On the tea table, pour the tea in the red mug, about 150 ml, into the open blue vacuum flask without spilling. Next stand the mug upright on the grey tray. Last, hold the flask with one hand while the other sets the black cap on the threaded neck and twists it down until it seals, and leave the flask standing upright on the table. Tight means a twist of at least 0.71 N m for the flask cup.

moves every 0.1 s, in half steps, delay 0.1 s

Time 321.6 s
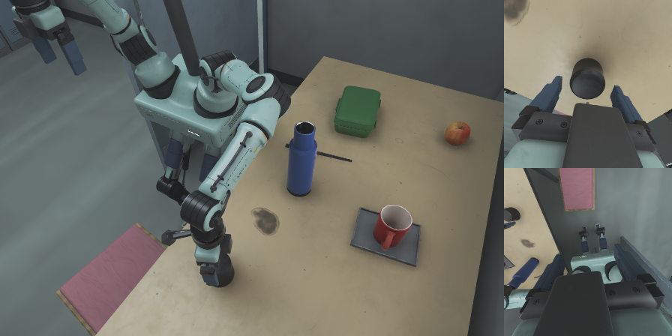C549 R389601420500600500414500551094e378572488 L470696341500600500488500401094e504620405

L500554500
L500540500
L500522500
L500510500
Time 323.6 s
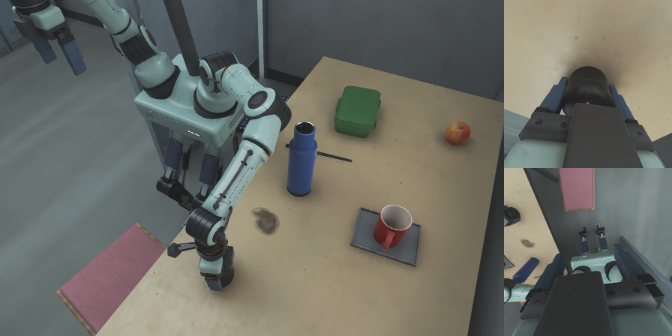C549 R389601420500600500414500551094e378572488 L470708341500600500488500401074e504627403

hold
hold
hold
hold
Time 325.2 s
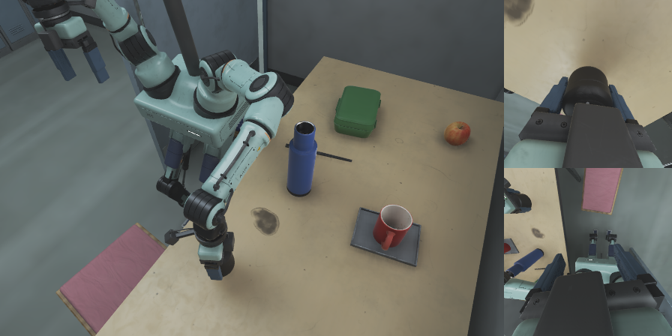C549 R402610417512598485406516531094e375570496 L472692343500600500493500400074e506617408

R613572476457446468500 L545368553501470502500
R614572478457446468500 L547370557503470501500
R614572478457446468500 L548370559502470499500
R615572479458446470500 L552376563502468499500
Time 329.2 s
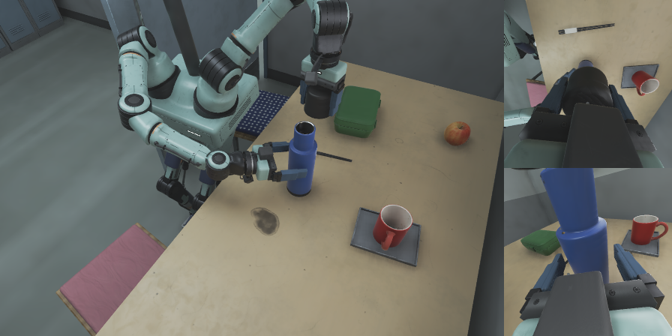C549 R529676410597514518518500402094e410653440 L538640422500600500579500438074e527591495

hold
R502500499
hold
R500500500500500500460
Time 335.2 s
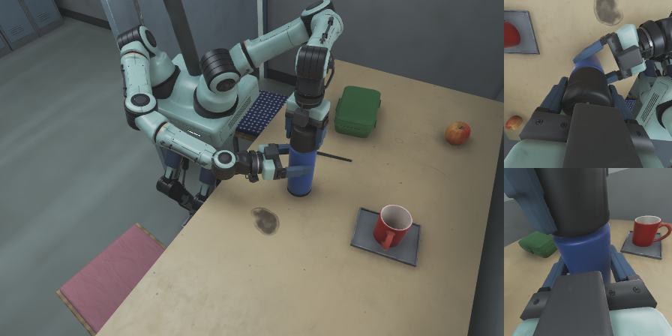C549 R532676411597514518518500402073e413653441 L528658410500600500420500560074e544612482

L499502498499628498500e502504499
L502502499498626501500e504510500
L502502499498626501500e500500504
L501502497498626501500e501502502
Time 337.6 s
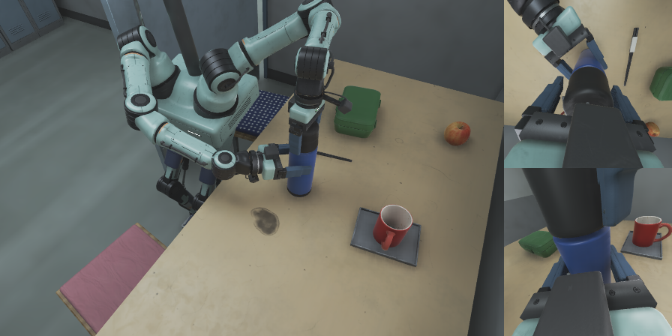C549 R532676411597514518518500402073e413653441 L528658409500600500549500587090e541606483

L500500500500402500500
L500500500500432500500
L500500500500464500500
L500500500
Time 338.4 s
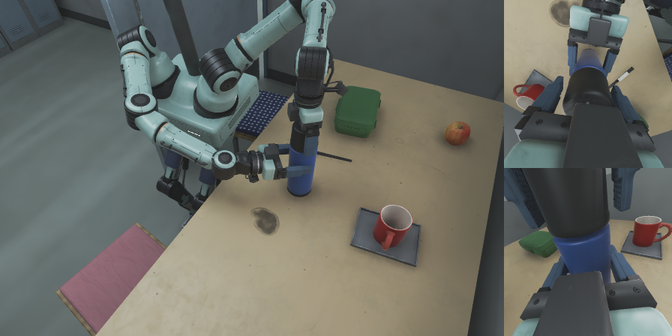C549 R532676411597514518518500402073e413653441 L528658409500600500484500599090e535597484

L500500500500500500460
L500500500500500500490
L500500500500514500490
L500500500500536500490
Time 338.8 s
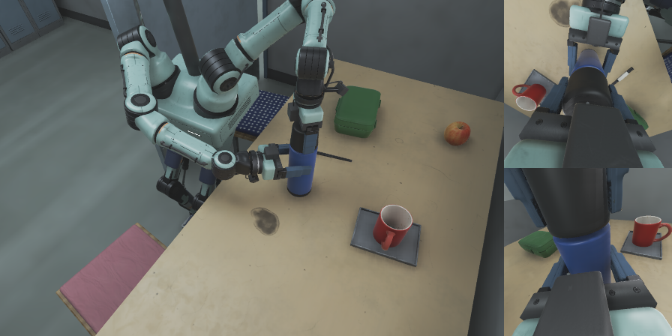C549 R532676411597514518518500402073e413653441 L528658410500600500483500599073e535597484

L500500500500566500500e522534495
L500500500500592500500
L500500500500610500500
L502500499500616500500e531554491
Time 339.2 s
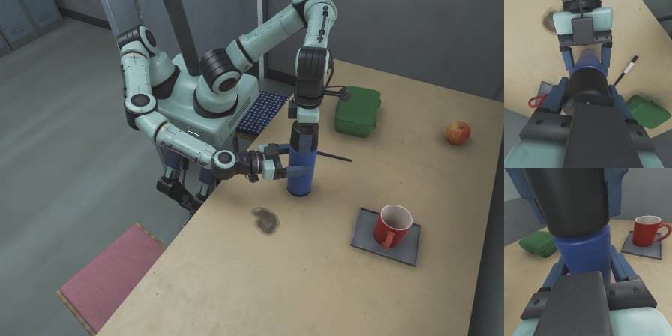C549 R532676411597513518518500402073e413653441 L528658410500600500517500599073e538602484

L502500499500608500500
L501500497500588500500
L500498500499568498500
L498498501499552498500
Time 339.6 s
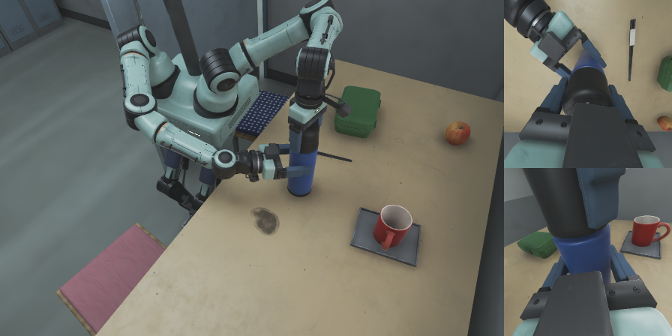C549 R532676410598514516516500401073e413653441 L529658409499600500572500570073e543610482

L498498501500536500500
L498498501500522500500
hold
hold
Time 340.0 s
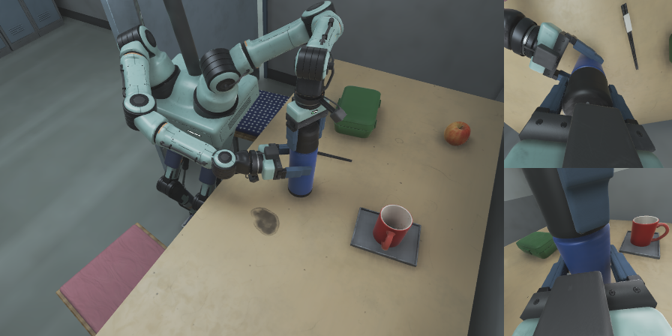C549 R532676410598514516516500401074e413653441 L529658409500600500586500552073e544612482

hold
hold
hold
hold
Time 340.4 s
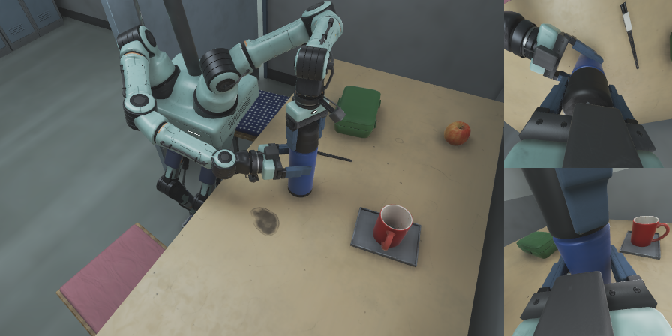C549 R532676410598514516517500401074e413653441 L528658409500600500586500551073e544613482

hold
hold
L498496501501504502516
hold
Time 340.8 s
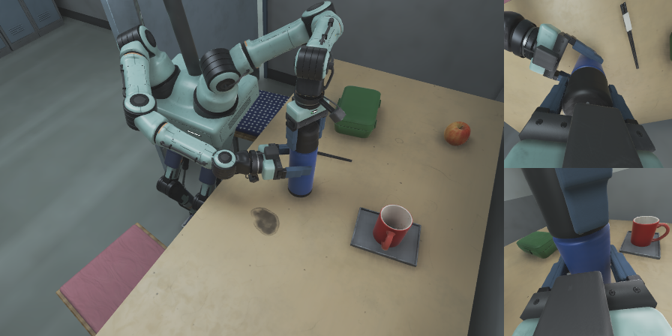C549 R532676410598514516517500401074e413653441 L528658409500600500586500551073e544613482

L500498500500502500500
hold
L500500500500490500500
L500500500500474500500e496494497
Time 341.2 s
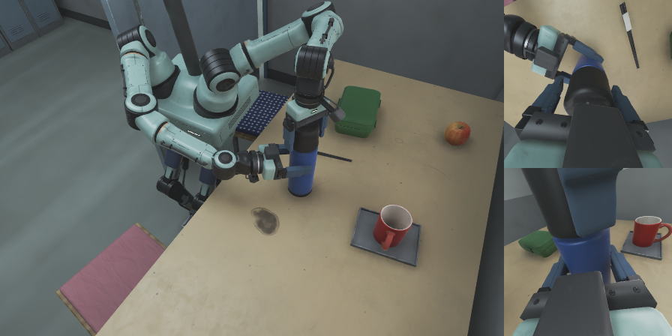C549 R532676411597514518518500402074e414653441 L528658409500600500587500550089e544612482

L500500500500458500500
L500500500500450500500
L500500500500456500500
L500500500
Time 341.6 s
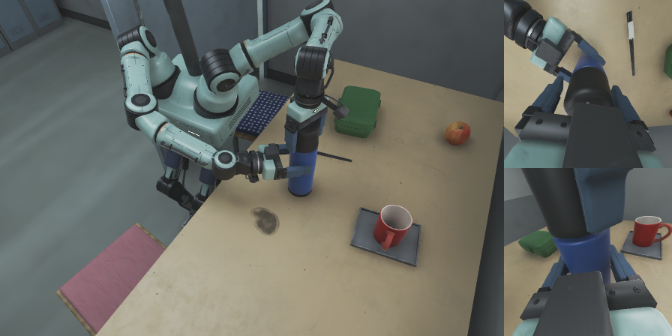C549 R532676411597514518518500402074e414653441 L528658409500600500575500567089e543611482

L500500500500490500500
hold
hold
L500500500500500500460
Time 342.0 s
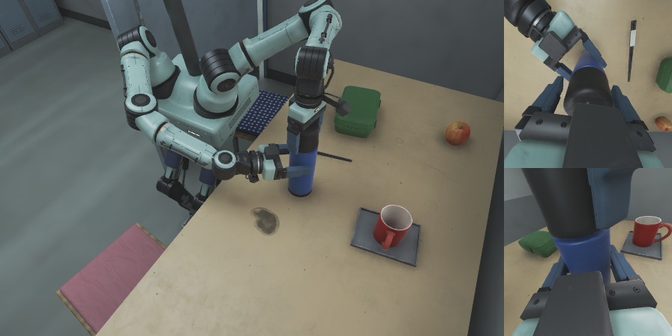C549 R532676411597514518518500402074e414653441 L528658409500600500566500575089e542609482

L500500500500500500460
L497500499500500500460
L499500498500500500490
L499500498500504500490
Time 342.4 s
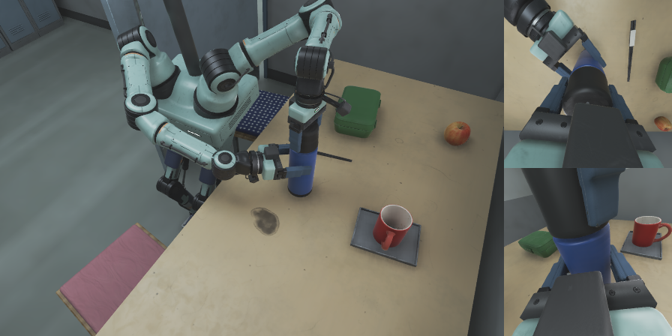C549 R532676410597514518518500402074e413653441 L528658410500600500566500575073e542609482

L500500500500518500490
L500500500500534500500
L498500501500544500500e512524496
L500500500500546500500
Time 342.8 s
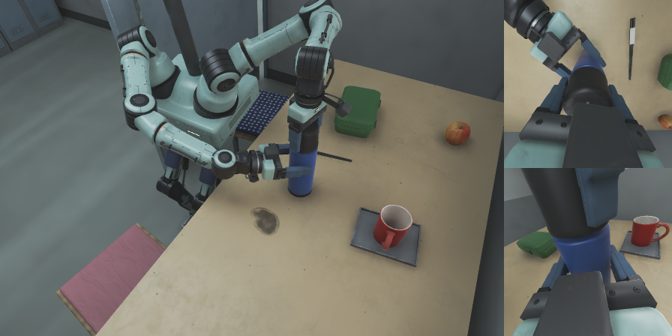C549 R532676410598514516517500401074e413653441 L528658409500600500571500570073e543609482

L500500500500538500500
L500500500500530500500
hold
hold
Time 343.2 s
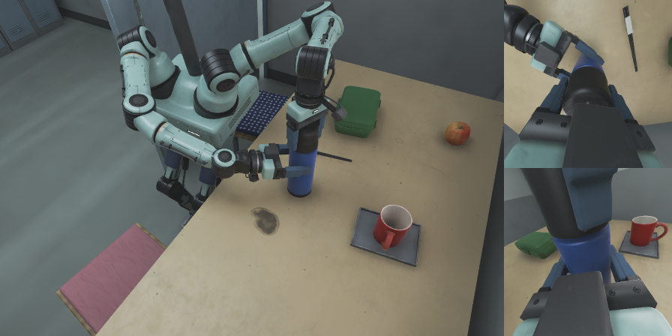C549 R532676410598514515515500401072e412653441 L528658409499600500584500554073e544613481

hold
R500500504500492500522 L501500502499510498521
hold
L500500500
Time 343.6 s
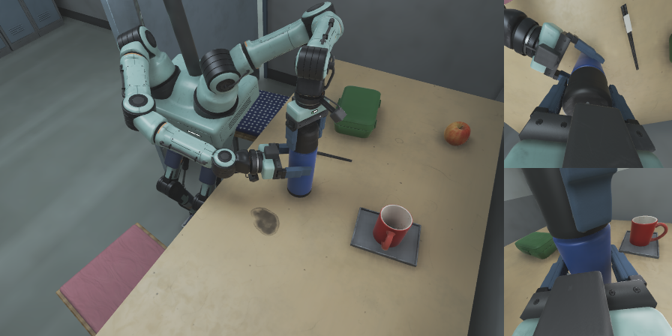C549 R532676410598514515516500401092e412653441 L528658409500600500586500551091e544613481

L500500500500504500500
R497500499 L499498498
R486498498 L500484500
R470496495 L500466500e487470500
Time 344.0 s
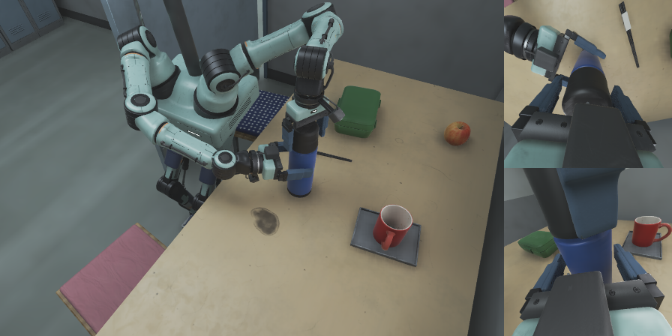C549 R532676411597514518518500402094e413653441 L528658410500600500587500548094e544613481

R440490488 L500432500e475446504
R415488483 L500404500e460424505
R398486480 L500386500e453418500
R397488483 L498386501e450422499
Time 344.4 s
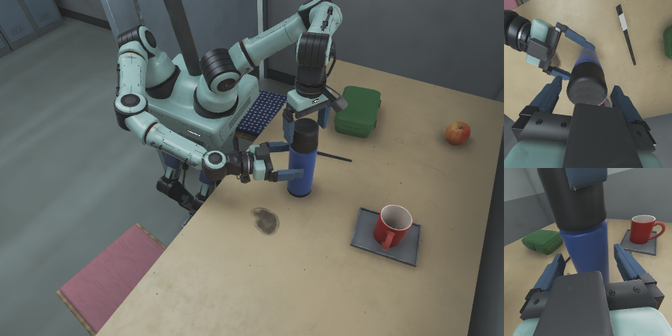C549 R523675409597514518518500402094e405652439 L528648409500600500588500548094e541605482

R417488486 L500408500e453434497
R443492489 L500436500e467454497
R472496494 L500468500
R490498498
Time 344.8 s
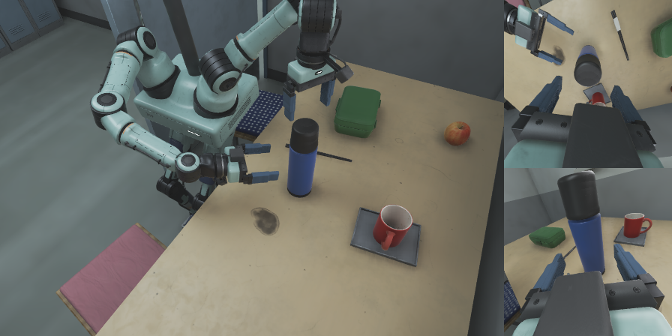C549 R507673406597514518518500402094e391650439 L528630409500600500588500548094e532593481

hold
hold
L500500500
hold
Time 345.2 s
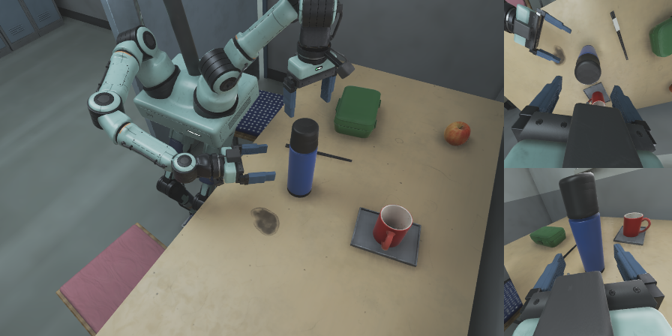C549 R506673406597514518518500402094e389649439 L528629410500600500588500548094e532592481

hold
L502500499
L502502499
hold
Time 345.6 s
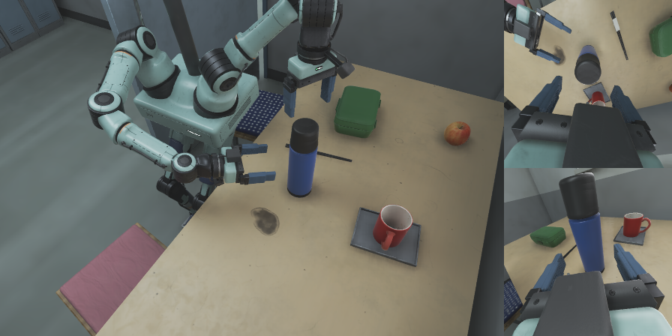C549 R506673406597514518518500402094e390649439 L528629410500600500588500548094e532592481

hold
hold
hold
hold
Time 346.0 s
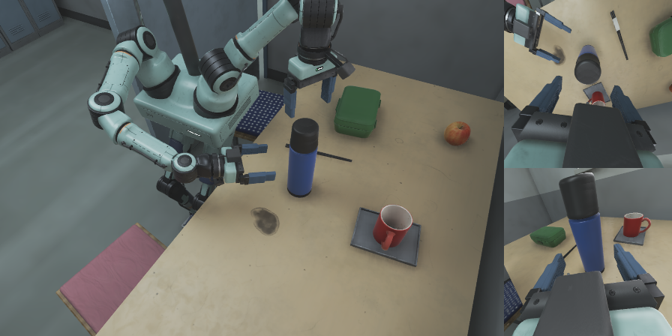C549 R506673406597514518518500402094e390649439 L528629409500600500588500548094e532592481

hold
hold
hold
hold
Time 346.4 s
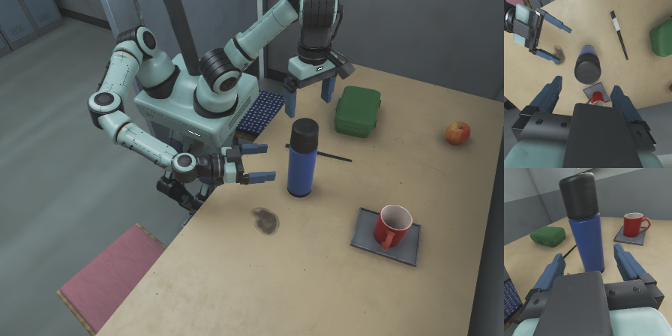C549 R506673406597514518518500402094e390649439 L528629409500600500588500548094e532592481

hold
hold
hold
hold
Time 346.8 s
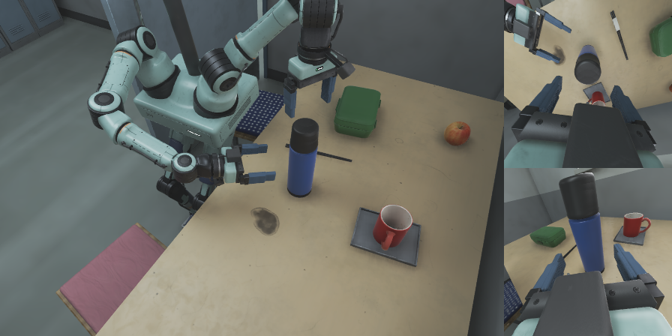C549 R506673406597514518518500402094e390649439 L528629409500600500588500548094e532592481

hold
hold
hold
hold
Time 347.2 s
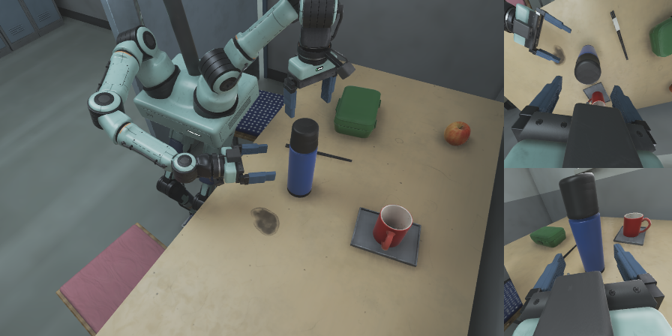C549 R506673406597514518518500402094e390649439 L528629409500600500588500548094e532592481

done
